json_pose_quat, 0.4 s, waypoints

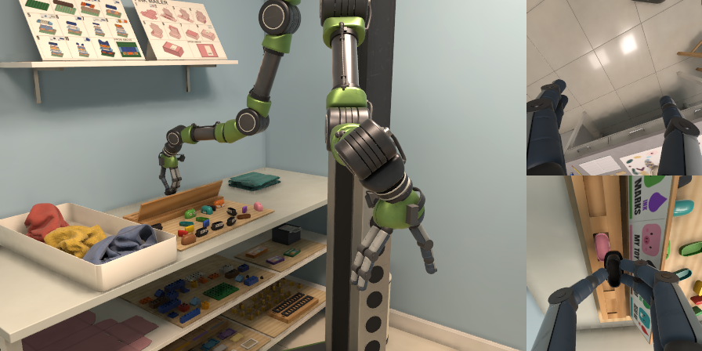R 437 -590 119, -1 2 -100, -55 84 2, 15, tips 0 -17 145, 12 16 146, -12 15 147. L 254 740 271, 0 0 -100, -100 0 0, 126, tips 0 75 145, 12 -74 147, -12 -74 147. Base. Camera 732 1392 632, -33 -92 -23, -94 34 -1
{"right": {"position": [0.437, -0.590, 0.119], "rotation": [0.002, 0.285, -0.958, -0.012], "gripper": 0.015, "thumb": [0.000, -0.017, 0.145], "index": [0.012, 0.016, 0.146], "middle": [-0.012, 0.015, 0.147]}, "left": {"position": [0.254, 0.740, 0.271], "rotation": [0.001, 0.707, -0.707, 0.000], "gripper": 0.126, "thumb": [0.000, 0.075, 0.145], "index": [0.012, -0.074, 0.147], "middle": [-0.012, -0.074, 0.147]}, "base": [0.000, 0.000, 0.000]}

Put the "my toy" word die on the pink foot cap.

{"right": {"position": [0.432, -0.620, 0.099], "rotation": [0.001, 0.281, -0.960, -0.008], "gripper": 0.001, "thumb": [0.000, -0.007, 0.142], "index": [0.012, 0.009, 0.144], "middle": [-0.012, 0.005, 0.143]}}
